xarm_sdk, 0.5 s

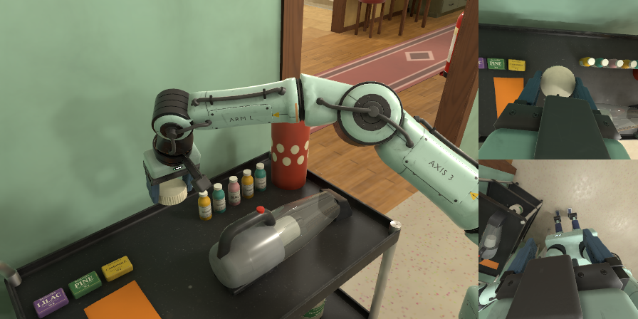R 293 49 1243, 0 0 -100, 0 -100 0, 94. L 150 773 1018, 30 23 -92, 61 -79 0, 63. Camera -474 534 1516, 82 12 -55, 13 -99 -4
right.set_servo_cartesian([293.5, 49.3, 1243.5, -179.9, -0.1, 0.0])
right.set_gripper_position(850)
left.set_servo_cartesian([149.9, 773.5, 1017.9, -179.9, -22.3, 37.6])
left.set_gripper_position(570)

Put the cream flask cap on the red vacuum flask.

right.set_servo_cartesian([293.1, 49.3, 1243.8, -179.9, -0.1, 0.0])
left.set_servo_cartesian([213.3, 722.1, 1128.6, -179.9, -22.1, 56.7])
left.set_gripper_position(481)
